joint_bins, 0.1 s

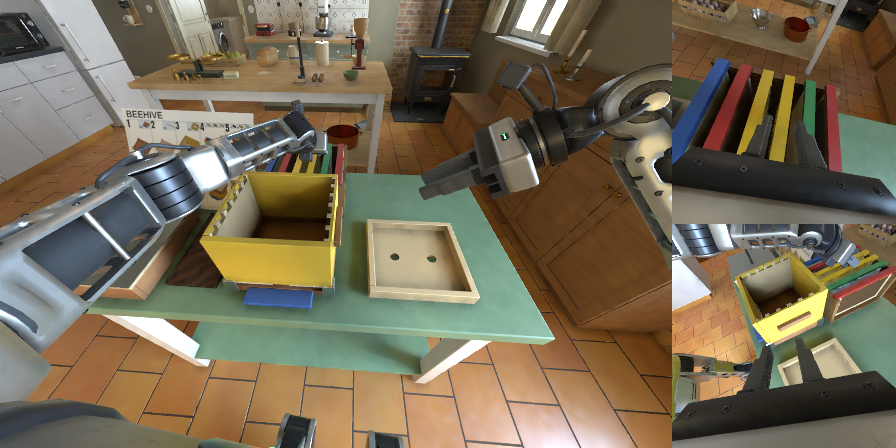R joints 52 41 -31 112 -85 83 -24, 435 -90 300, 13 75 -64, 99 -17 0, 32. L joints 75 18 -76 47 -140 48 48, 749 187 166, 75 7 -66, 9 -100 0, 33. Torso joints 440. Base. Head 9 46. Camera 120 12 514, 69 11 -72, 16 -99 0

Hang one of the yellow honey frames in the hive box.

128 128 128 128 128 128 128 75 127 127 128 126 127 126 128 76 128 128 128 128 128 128
